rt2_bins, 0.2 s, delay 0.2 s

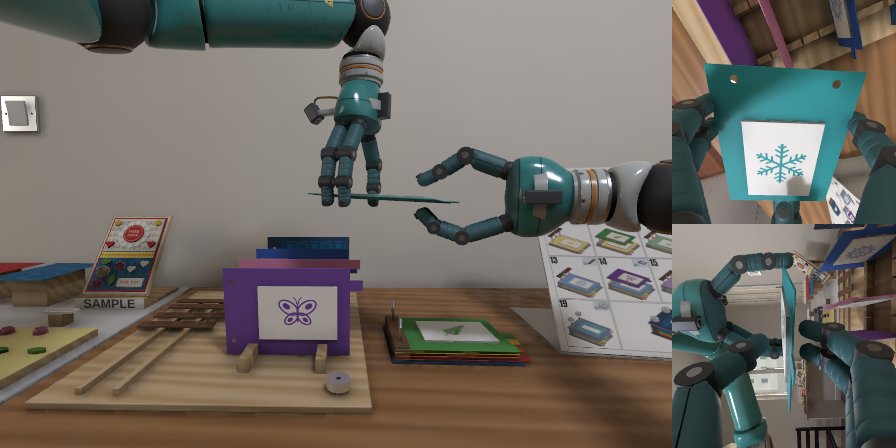R 581 200 214, -22 98 0, 1 0 -100, 26, tips 0 -22 146, 12 21 146, -12 21 146. L 561 295 217, -3 2 -100, 99 14 -3, 109, tips 0 63 146, 12 -62 147, -12 -63 147. Base. Head 36 4. Camera 173 53 213, 81 58 -8, 58 -81 0

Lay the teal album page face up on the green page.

0 133 108 128 131 115 128 202 128 128 128 128 128 128 128 128 128 129 138 134 128 128 131 64 128 128 128 128 128 128 128 128 128 128 128 128 128 128
